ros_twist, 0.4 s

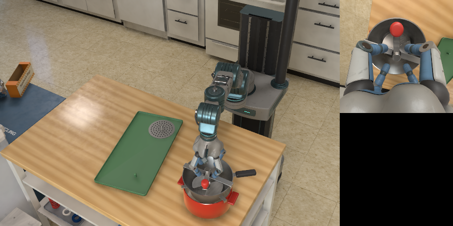R 703 164 205, 6 1 -100, -39 -92 -4, 64, tips 0 -42 157, 41 0 158, 0 41 157, -40 0 157. Base. Camera 1553 634 1359, -60 -44 -67, -54 84 -6

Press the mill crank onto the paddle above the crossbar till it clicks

twist: {linear: {x: -0.050, y: -0.013, z: 0.095}, angular: {x: 0.00, y: 0.01, z: 0.00}}
gripper: {position: 0.070}
thumb: {thumb_x: 0.000, thumb_y: -0.002, thumb_z: 0.001}
index: {index_x: 0.000, index_y: 0.000, index_z: 0.000}
middle: {middle_x: 0.000, middle_y: 0.000, middle_z: 0.000}
ring: {ring_x: -0.002, ring_y: 0.000, ring_z: 0.001}
cmd_vel: {linear: {x: 0.000, y: 0.000}, angular: {z: 0.000}}
